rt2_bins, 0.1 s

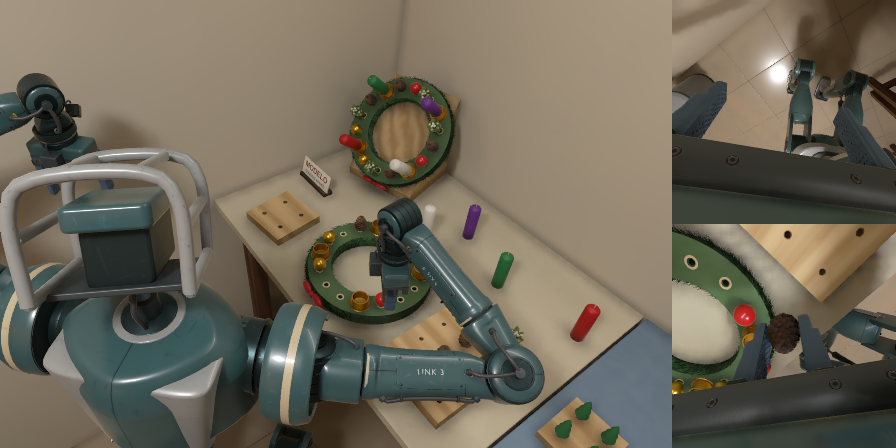R 285 -339 934, -1 -1 -100, -98 -18 2, 29. L 302 286 1084, 0 0 -100, 0 -100 0, 110. Base. Camera -351 -334 1716, 72 12 -68, 19 -98 2

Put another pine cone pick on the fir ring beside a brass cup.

0 137 145 126 128 128 128 193 128 128 128 128 128 128 0 128 128 128
